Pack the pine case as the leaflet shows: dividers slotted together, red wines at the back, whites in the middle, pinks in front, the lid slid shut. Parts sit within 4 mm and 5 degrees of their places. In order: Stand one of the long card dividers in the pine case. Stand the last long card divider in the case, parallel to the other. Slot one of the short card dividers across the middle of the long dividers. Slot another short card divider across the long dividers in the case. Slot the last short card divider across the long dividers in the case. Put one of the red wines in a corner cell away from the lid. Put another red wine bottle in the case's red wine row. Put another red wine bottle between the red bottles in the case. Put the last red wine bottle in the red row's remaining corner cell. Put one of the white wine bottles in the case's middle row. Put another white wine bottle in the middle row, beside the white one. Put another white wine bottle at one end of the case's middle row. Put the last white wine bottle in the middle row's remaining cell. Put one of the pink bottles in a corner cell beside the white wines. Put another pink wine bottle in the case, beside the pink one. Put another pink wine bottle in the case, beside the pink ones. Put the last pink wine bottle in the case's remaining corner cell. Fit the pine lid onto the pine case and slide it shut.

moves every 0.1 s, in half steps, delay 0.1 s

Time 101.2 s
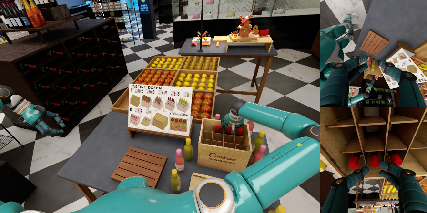C538 R581668410513591540406499533023t500480645i512520646m488521647e599597319 L377620379549587506488500599026t500522646i512479647m488479647e337586303

R494462481493548499500i500501500
R495480483490562498500m500501500
R495486483488568498500m500501500
R497486482489570500500e480496544
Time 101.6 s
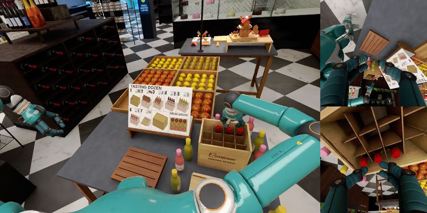C538 R580662405527593525428503569025t500478645i512521646m488521647e596596324 L377620379549587505488500599026t500522646i512479647m488479647e337586304

R497486482490570502500e476494545
R497486482491570504500
R498488481489570505500
R499488483490570507500
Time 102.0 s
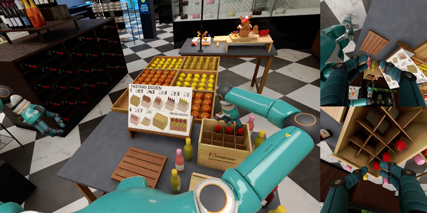C538 R580659401532595501473508596026t500478645i512521646m488521647e592596332 L377620379549587506488500599026t500522646i512479647m488479647e337585303

R499488483492570506500
R500488480492570508500
R500488480495568509500
R501488482495568509500e498498501
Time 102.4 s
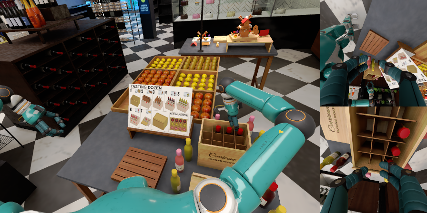C538 R579657397522596483519513597026t500478645i512521646m488521647e590596336 L377620379549587505488500599026t500522646i512479647m488479647e337585303

R500488480496570511500e502496495
R500486480498570510500e507496486
R502486480500570511500e514498477
R504488479502570510500e517494469
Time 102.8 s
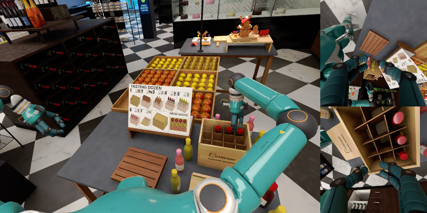C538 R579654392503596474564518575026t500478645i512521646m488521647e591596335 L377620379549587506488500599026t500522646i512479647m488479647e337585303

R503490477502568510500
R501486478504568509500
R500486476504570509500
R500488476507570510500
